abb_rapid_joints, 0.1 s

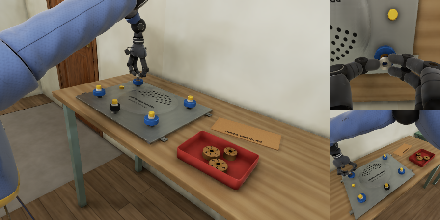R joints 116 -10 -117 64 -72 36 73, 846 243 61, 0 0 -100, -1 100 0, 15, tips 0 -21 158, 15 15 159, -15 17 161. Torso joints 515. Base. Camera 140 -768 466, 60 66 -45, 76 -65 6
MoveAbsJ [116.0,-10.2,-117.0,63.9,-72.5,36.2,73.4], vmax, fine, tool0;
g_MoveTo 15.2;
Set_thumb [0.0,-21.3,158.0];
Set_index [15.2,15.2,159.2];
Set_middle [-15.2,17.4,160.8];
Set_torso [515.2];
Set_base [0.0,0.0,0.0];

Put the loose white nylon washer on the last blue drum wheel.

MoveAbsJ [115.8,-10.3,-116.9,64.1,-72.3,35.8,73.7], vmax, fine, tool0;
g_MoveTo 0.0;
Set_thumb [0.0,-16.3,155.9];
Set_index [15.2,11.5,157.5];
Set_middle [-15.2,10.9,157.8];
Set_base [0.1,0.1,0.0];
